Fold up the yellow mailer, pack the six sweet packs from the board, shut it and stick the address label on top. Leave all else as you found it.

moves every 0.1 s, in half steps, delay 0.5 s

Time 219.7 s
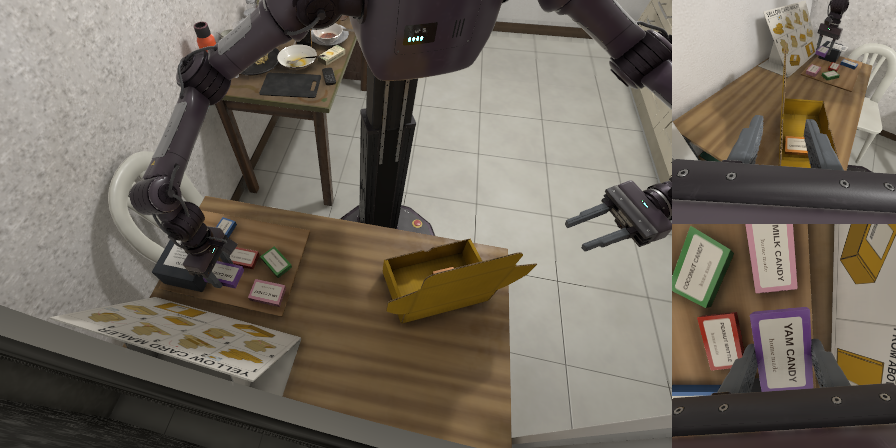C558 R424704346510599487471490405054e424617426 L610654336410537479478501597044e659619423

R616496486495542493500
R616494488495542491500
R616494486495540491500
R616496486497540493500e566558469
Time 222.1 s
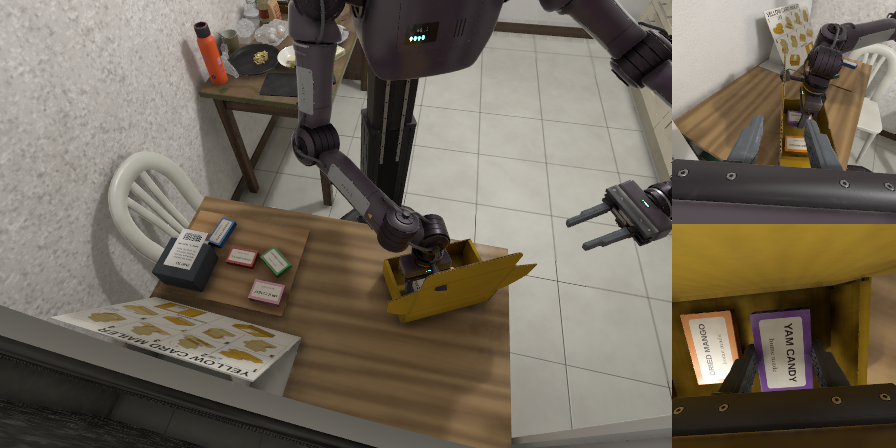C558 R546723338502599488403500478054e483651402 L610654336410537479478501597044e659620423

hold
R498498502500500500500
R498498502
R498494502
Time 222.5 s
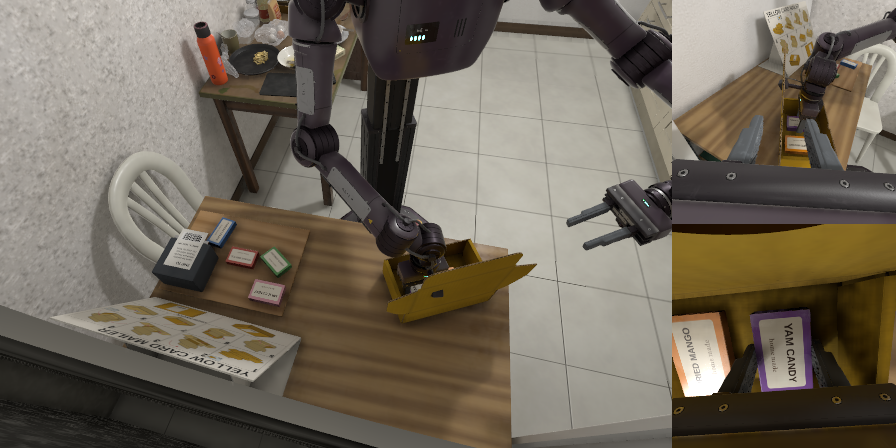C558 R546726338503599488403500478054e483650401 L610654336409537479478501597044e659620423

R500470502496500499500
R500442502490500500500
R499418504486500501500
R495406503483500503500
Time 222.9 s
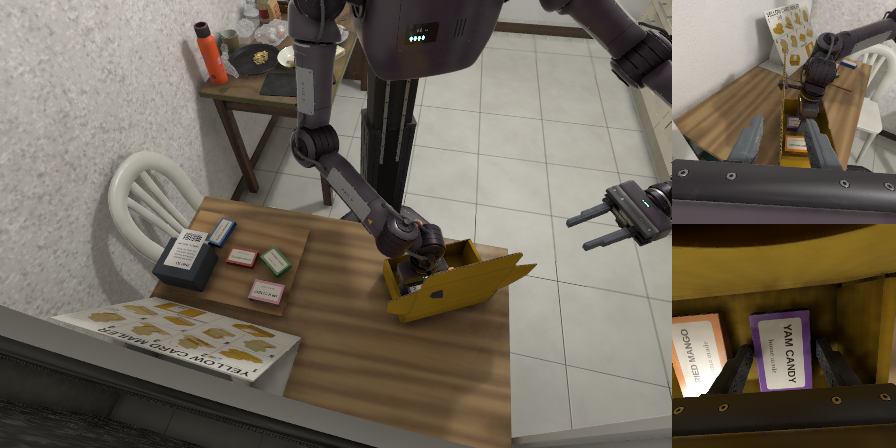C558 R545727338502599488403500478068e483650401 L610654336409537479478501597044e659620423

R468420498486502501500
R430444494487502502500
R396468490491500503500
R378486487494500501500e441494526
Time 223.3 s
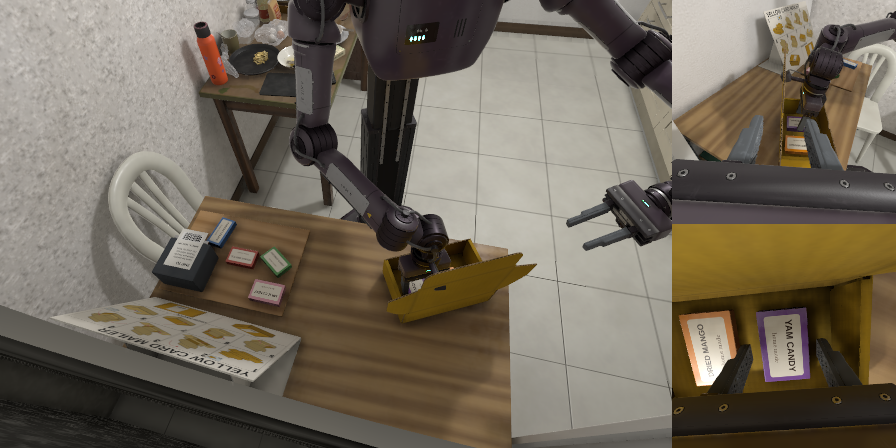C558 R546715338502598482403498478068e481651405 L610654336409537479478501597044e659620423

R374496488496500501500e429486520
R373496492496498501505e425480521
R384498500497484504500
R392500503501466506500
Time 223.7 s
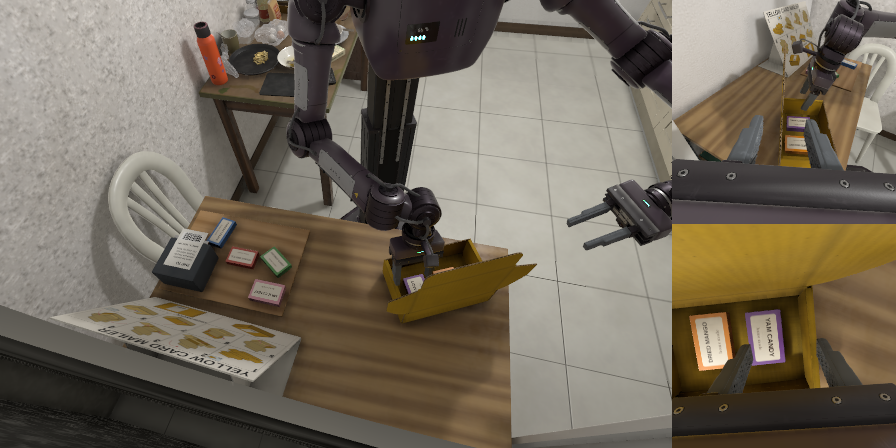C558 R536702337501596473402495479068e478653411 L611654336409537479478501597044e659620423

R395500506503452509500
R393502509505444509500
R386502512505440509500
R380502513504440511500
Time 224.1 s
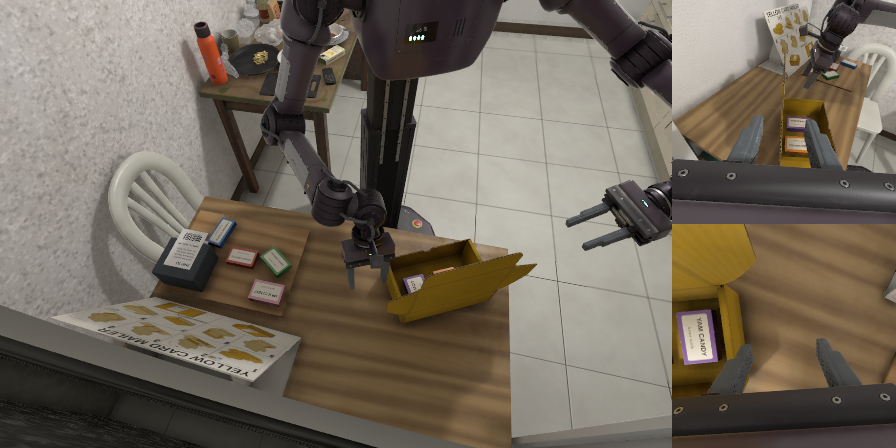C558 R506701335501595469404493474071e459649419 L610654336409537479478501597044e659620423

R379502515504440511500
R381502516504440511500
R381502516504440511500e458446499
R390500513505444509500
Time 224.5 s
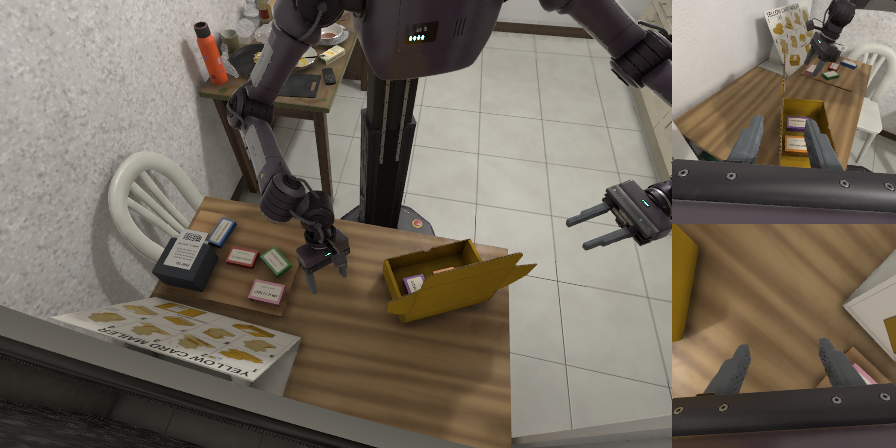C558 R482702336507596473423488437073e440637421 L610654336409537479478501597044e659620423

R432500508503466505500
R477498504500488502500
R501498504500498502500
hold
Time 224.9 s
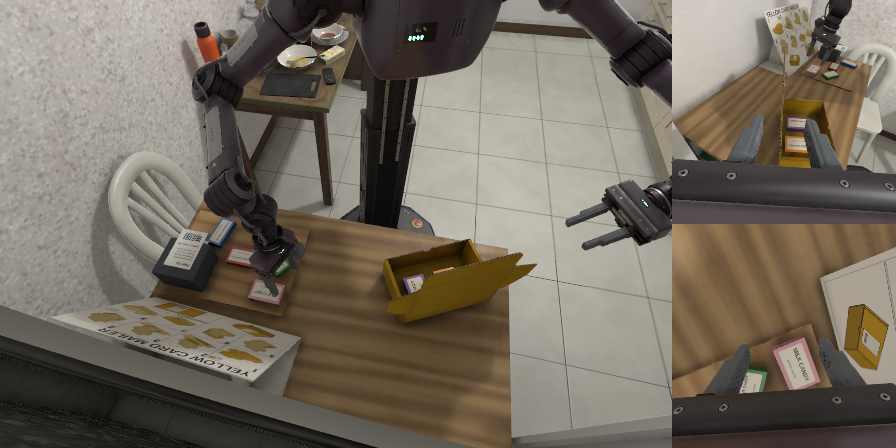C558 R455703339509598480460486409073e428623423 L610654336410537479478501597044e659620423

R502504502502500500500
R500528502508500499500
R500554502516500499500
R502564502519498497500
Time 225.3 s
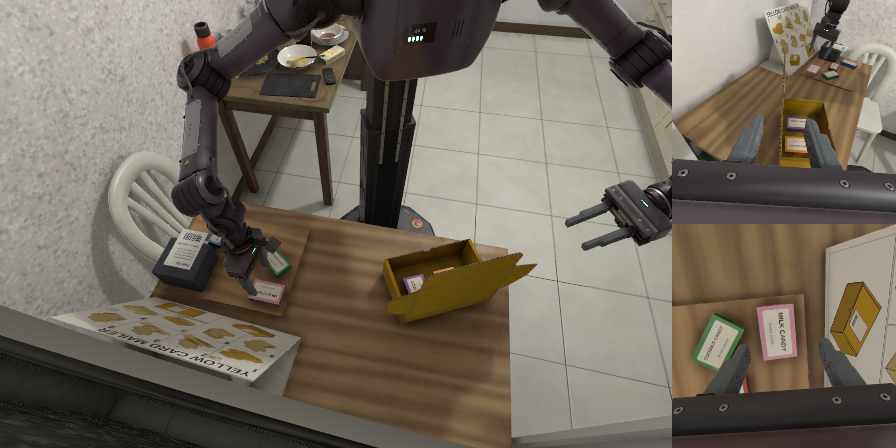C558 R446703339511598483476486404073e425619423 L610654336410537479478501597044e659620423

R502558500514498499500
R502550502508500499500
R501540504
R501534506
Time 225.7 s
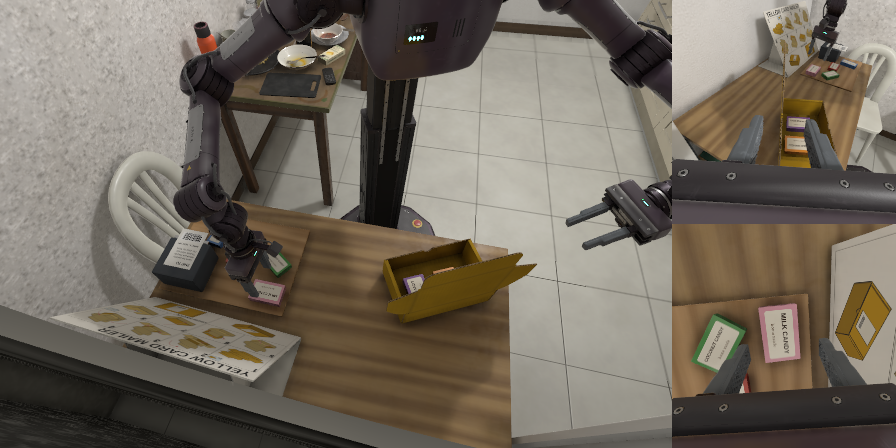C558 R446709340511599490476493403073e428622418 L610654336410537479478501597044e659620423

R499528504
R500516502
hold
hold
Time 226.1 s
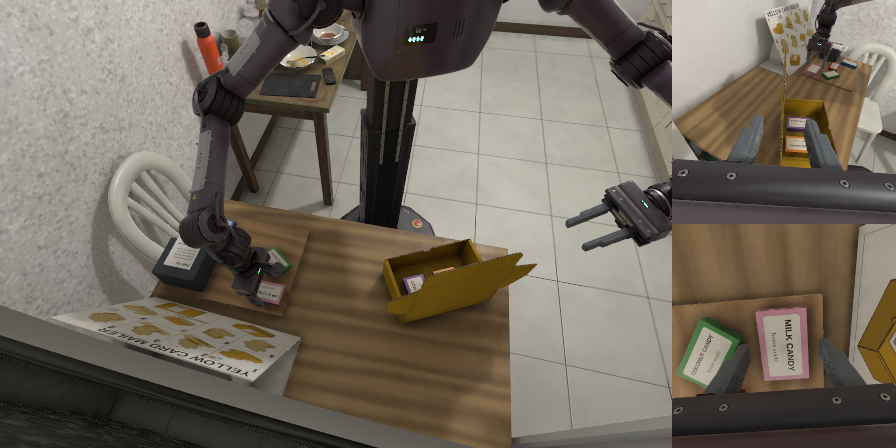C558 R447721339512599498476501403073e433628412 L610654336410537479478501597044e659620423

R502498502500500500472
hold
hold
hold
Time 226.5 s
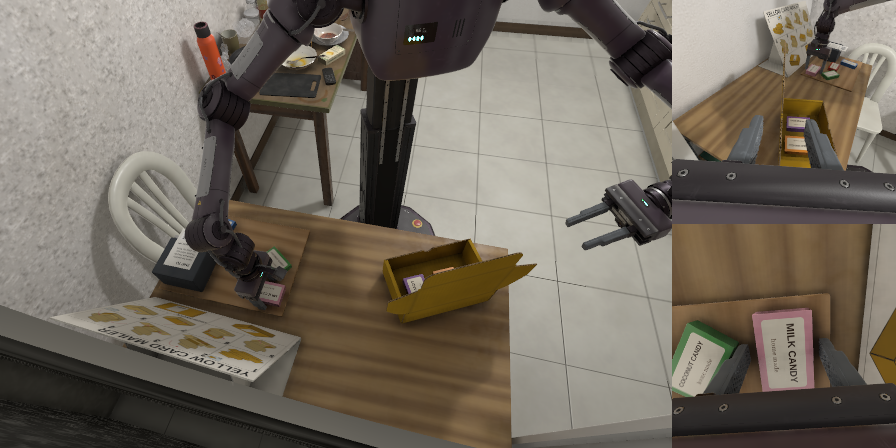C558 R447725340512599497476500403073e435629411 L610654336410537479478501597044e659620423

hold
hold
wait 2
R499496504
R499484504
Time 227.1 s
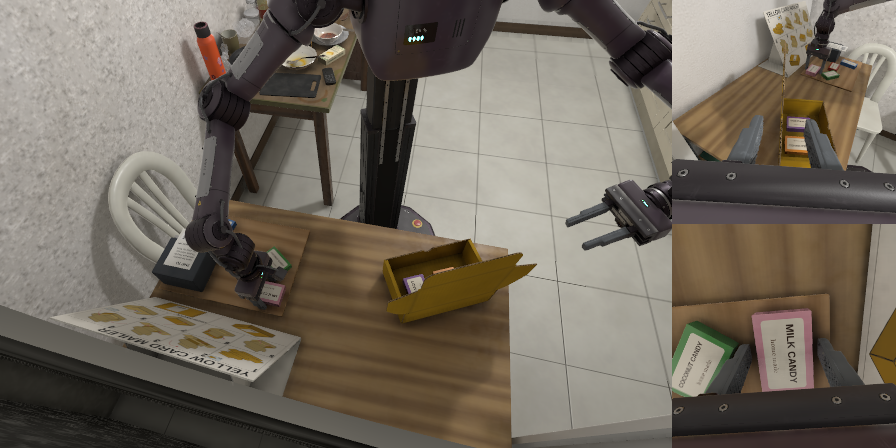C558 R447725340512599497476500403063e435629411 L610654336410537479478501597044e659620423

R500470502
R500462500
R502464502
R502478502
hold
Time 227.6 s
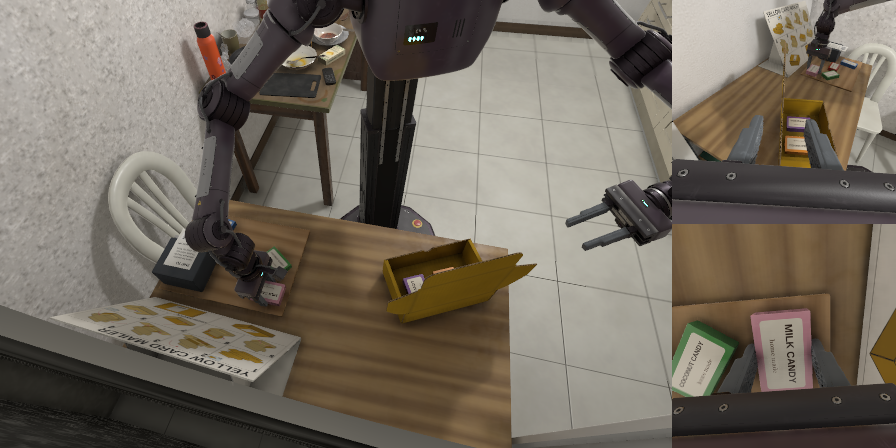C558 R447724340512599498476500403054e435629411 L610654336410537479478501597044e659620423

hold
hold
R502452502489500502500
R509410504481504503500e465466549
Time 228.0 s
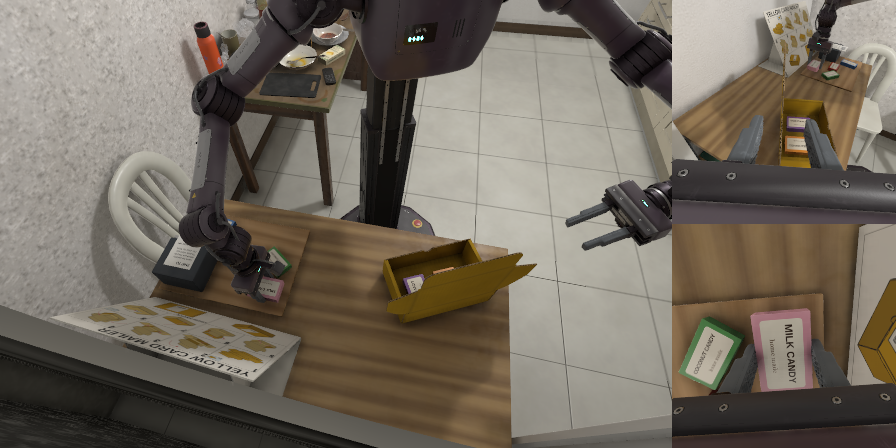C558 R447717340512599497476500403054e432626412 L610654336410537479478501597044e659620423

R534420504482516501500
R561454501487530496500
R589478491491546492500
R610492487494556491500
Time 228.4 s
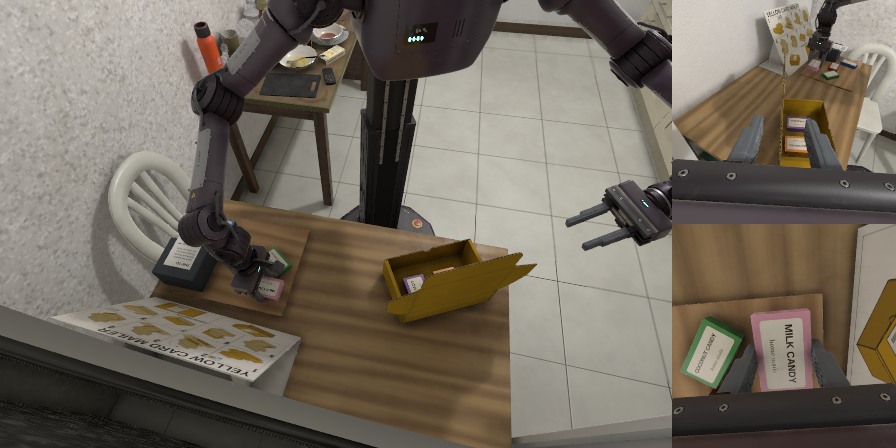C558 R447714339511599494476497403054e430624414 L610654335410537479478500597044e659620423

R618496488495560491500
R617494490495560491500
R617492492494558491500e572564482
R615494492494560491500
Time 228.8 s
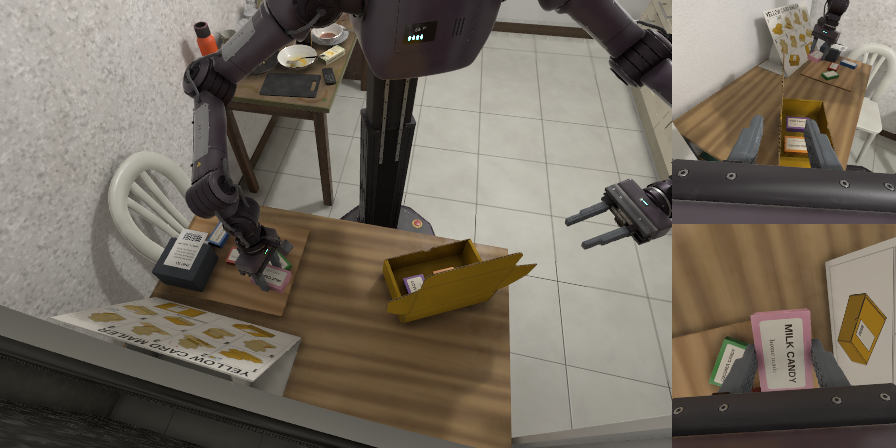C558 R459702339510598481455488412054e429625422 L610654336410537479478501597044e659620423

R605496494494560491500
R594496496495556491500
R600498499499538494500
R611498503501518496500
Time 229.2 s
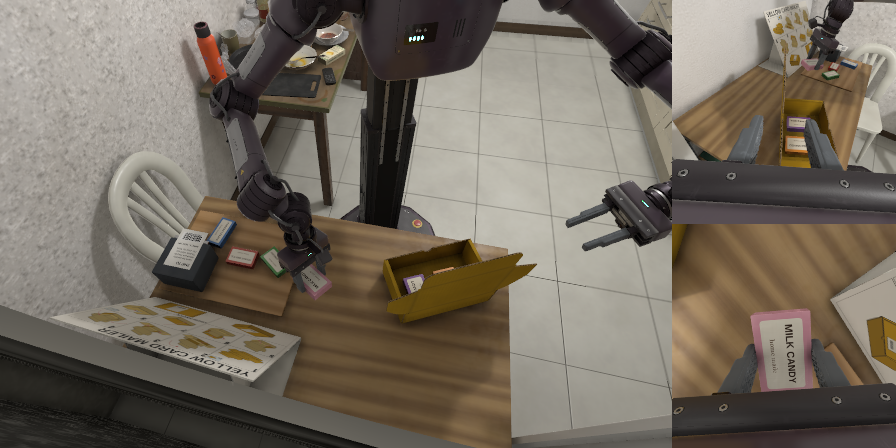C558 R482701336507597475424489436054e437634420 L610654336410537479478501597044e659620423

R618500509502506498500
R622502513504500499500
R621502515506498499500
R619506517507500497500
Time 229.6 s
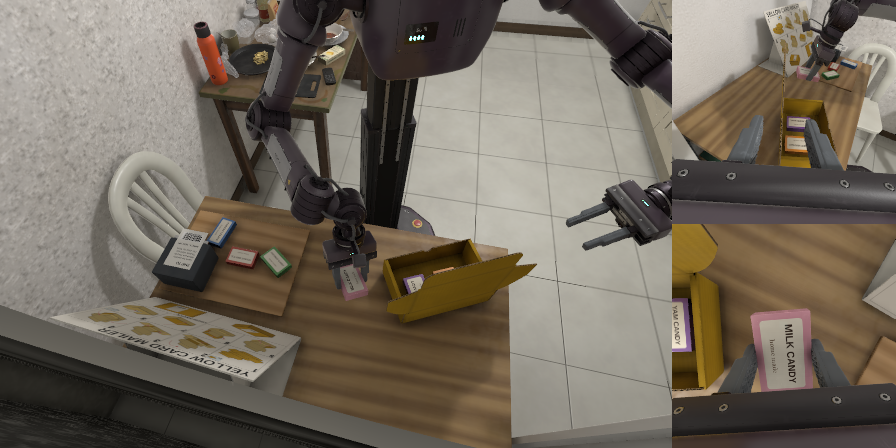C558 R505700335501595470404493474054e455647417 L610654336410537479478501597044e659620423

R608524519507500497500
R596542521507498497500
R588554522509498497500
R580560520511500498500e545480453
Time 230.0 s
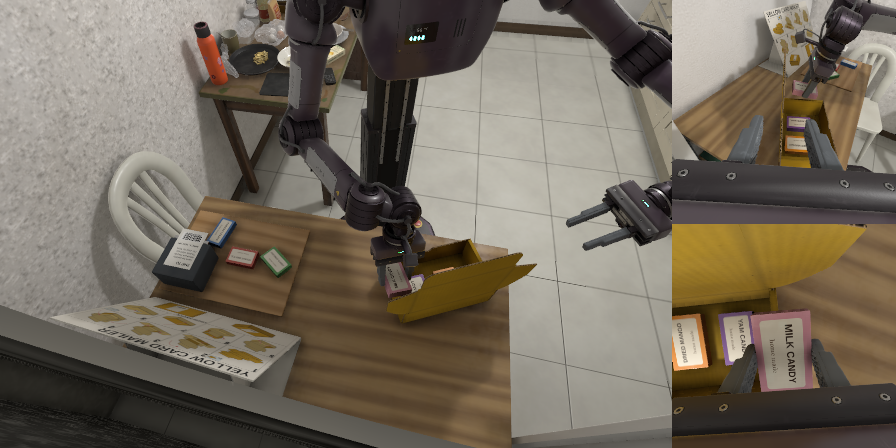C558 R535701337500596473403494478054e479653410 L610654336409537479478501597044e659620423

R556558516513500496500e543482463
R531552510515500497500
R511540506511500496500
R499524504505500497514
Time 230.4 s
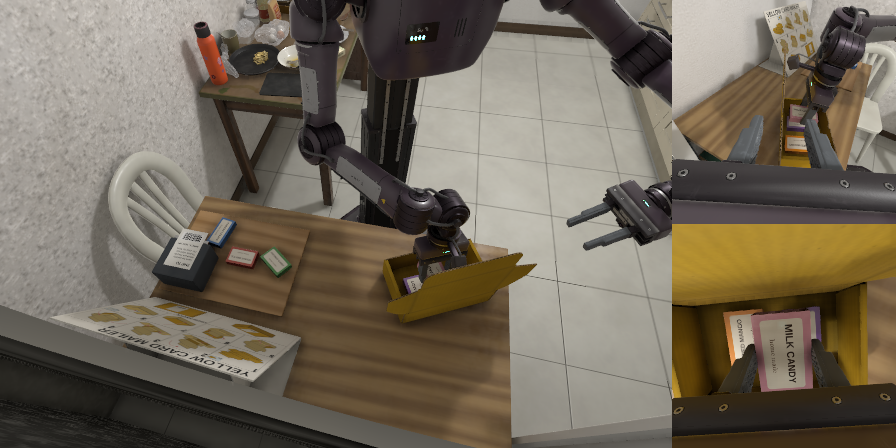C558 R558710341501598479403496478054e488651402 L610654336410537479478501597044e659620423

R494510501
R496500501498500500500
R496500501
R498496502
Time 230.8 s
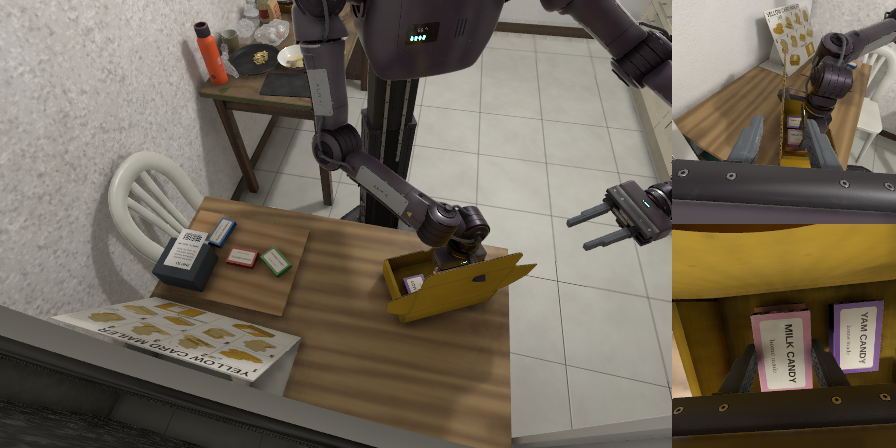C558 R567720343502599488403499478054e495648397 L611654336409537479478501597044e659620423

R496472501496500501500
R488448500492500501500
R458442495490500500500
R431444488487500502500
